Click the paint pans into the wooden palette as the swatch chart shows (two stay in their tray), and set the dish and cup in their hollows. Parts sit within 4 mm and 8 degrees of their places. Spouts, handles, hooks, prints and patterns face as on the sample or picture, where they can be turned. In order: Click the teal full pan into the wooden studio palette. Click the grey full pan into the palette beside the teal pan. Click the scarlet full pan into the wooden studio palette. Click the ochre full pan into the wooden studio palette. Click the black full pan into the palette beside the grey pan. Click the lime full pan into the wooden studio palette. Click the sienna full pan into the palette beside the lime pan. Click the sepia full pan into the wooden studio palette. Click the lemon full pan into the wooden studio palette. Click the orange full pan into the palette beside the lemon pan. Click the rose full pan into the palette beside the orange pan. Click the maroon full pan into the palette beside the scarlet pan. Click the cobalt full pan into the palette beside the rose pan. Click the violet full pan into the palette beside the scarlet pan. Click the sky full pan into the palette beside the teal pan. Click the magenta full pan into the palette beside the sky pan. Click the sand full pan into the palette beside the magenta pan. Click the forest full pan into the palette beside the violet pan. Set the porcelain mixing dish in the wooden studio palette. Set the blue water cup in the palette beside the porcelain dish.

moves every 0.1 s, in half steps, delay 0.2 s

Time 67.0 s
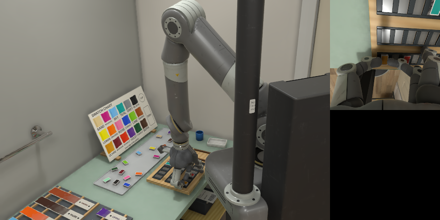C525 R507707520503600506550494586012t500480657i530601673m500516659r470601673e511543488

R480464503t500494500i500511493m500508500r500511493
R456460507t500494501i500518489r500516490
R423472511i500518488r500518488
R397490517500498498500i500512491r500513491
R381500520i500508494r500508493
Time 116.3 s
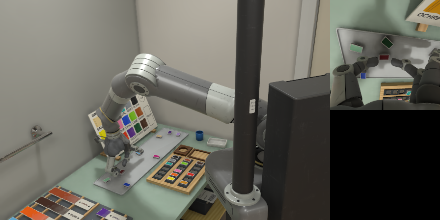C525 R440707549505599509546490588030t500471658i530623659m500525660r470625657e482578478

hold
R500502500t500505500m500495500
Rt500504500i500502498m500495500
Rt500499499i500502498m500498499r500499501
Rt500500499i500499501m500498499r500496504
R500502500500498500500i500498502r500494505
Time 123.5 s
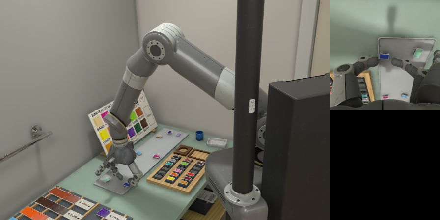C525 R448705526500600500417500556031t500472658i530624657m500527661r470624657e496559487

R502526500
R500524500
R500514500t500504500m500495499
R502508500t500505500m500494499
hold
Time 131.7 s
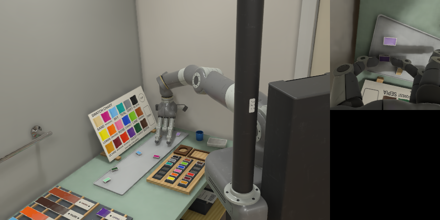C525 R493709632500600500472500404031t500472658i530624658m500526660r470623659e535611547

Rt500504500m500495500
Rt500498500m500499499
Rt500499499i500499500m500497498r500500499
Ri500497502r500498502
R502498500t500502499i500497503m500497499r500497502
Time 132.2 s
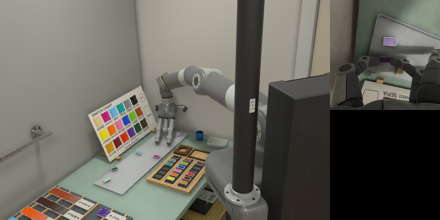C525 R493710632500600500472500404023t500475658i530623659m500521660r470622660e534612547

R502494500i500499501r500499501
R500484500r500499500
R500476494500502500500r500501499
R505462480500512502500i500499500m500497499
R511452461498522502500r500496503
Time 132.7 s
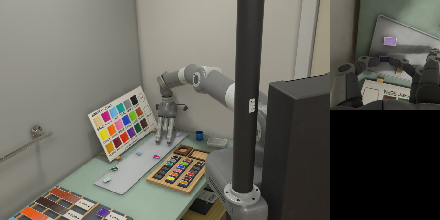C525 R494708632500600500471500404022t500475658i530618663m500520660r470616664e535610548

R517454447498530500500
R518474431496538500500i500495503
R519490421496542502500
R524496412496548502500
R528498402496554502500
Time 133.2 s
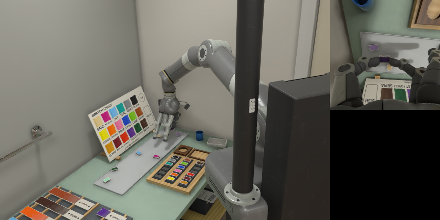C525 R497699619499600499447499415022t500475658i530614665m500520660r470613667e540584545

R529500392494558502500
R529500386494562502500
R530500384496564504500
R530500384496564504500
R532500384496564504500
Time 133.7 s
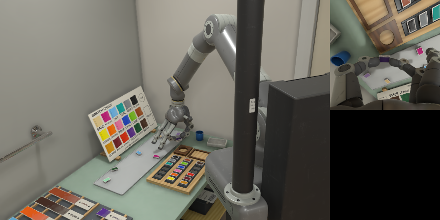C525 R504698590495600499410495456022t500475658i530611667m500520660r470612667e545561534

R530502384496562504500
R530502384496562504500
R530500384498564504500
R529506392498560504500
R524514402498552502500
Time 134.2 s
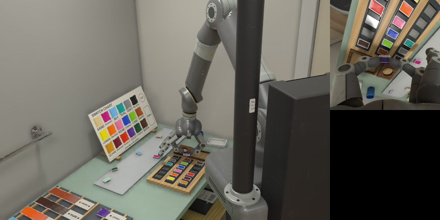C525 R513698559490599503402489516022t500475658i530611667m500520660r470612667e545544519

R519520429498538500500
R509520461498520500500
R503516486
R502508496
R500502498500500500500
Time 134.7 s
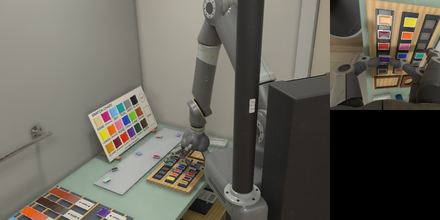C525 R518702539489599506414488550022t500475658i530611667m500520660r470612667e543539512

hold
hold
R500508502t500506498m500491496
R502516502500502500500t500512495i500498502m500482491r500499501
R502516500t500517491i500494504m500474484r500496502
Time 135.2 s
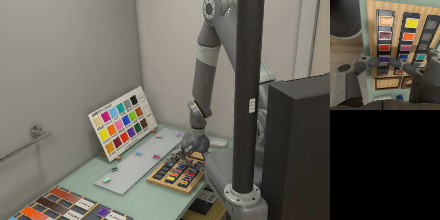C525 R518703539489599506414488550022t500475658i530611667m500520660r470612667e542540513

R500514500i500492505m500473484r500495503
R500512500t500519489i500492505m500472483r500495503
R500516500t500519490i500492504r500492505
R500520500i500493503r500492504
R498522500
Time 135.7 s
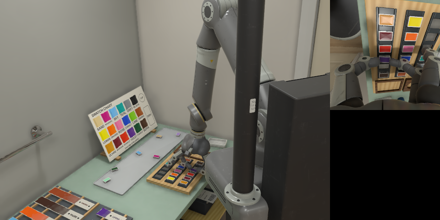C525 R518706539490599506415488551022t500476657i530603672m500521660r470607670e541542516

Rt500517492i500496502r500494503
Rr500491504
hold
hold
R498512500t500509496m500484492r500498501
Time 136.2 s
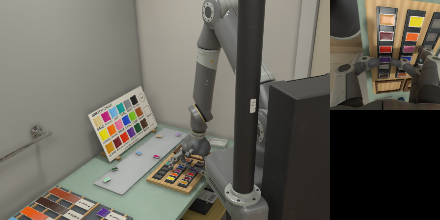C525 R518707539489599507415487551022t500476656i530596676m500522661r470603672e542542517

R498506500t500499500i500501500m500499500r500502499
R498502500t500498500m500501500r500502499
R498498500t500497500m500503500r500502499
R498490500t500497500m500504500
R496480502500502498500t500500501i500528481m500499499r500524484
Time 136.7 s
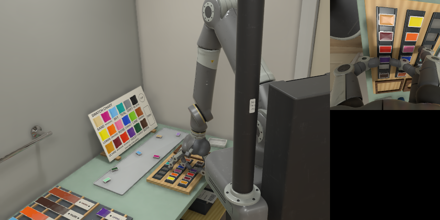C525 R518707539489599507415487551023t500475656i530596676m500522661r470601673e542542516

R485466513500512500500t500504500i500527482m500493497r500521486
R469458524500526500500t500509498i500516489m500485493r500511493
R448472539498546500500t500503500i500508493m500497499r500506495
R429490551498560498500t500500501i500505496m500504502
R422500557500566498500m500507504
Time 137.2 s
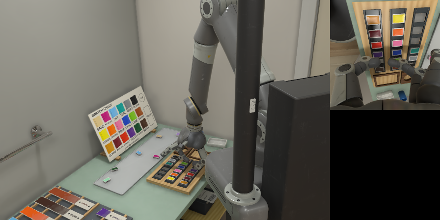C525 R513699543490599508423487563013t500478656i530619661m500514656r470621661e540538509

R418500559500570500500
R418500563500572500500t500500501e408548470
R414500568500574500500e406560470
R410500568502578500500e408570470
R408500568502578500500
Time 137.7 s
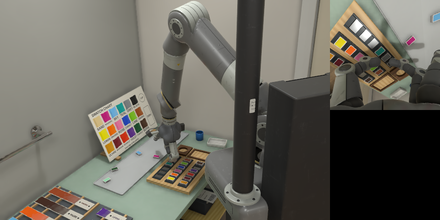C525 R491698560497599510479489597020t500477658i530625657m500520660r470624657e515547501

R410500568500578500500
R410500570500578500500
R414510566502574500500
R424526559502564502500
R445534544502548504500
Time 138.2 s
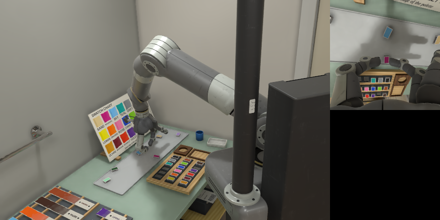C525 R467698579506599509551489585020t500477658i530625657m500520660r470624657e492570496

R472530524502526502500
R488518507500510502500
hold
hold
hold
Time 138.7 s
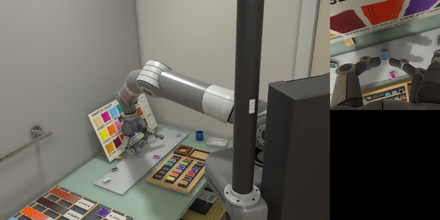C525 R456705586509599506575489565020t500477658i530625657m500520660r470624657e487590502

hold
R500512502502494500500
R502524504502490500500
R502526502
R500516502t500505500m500496500
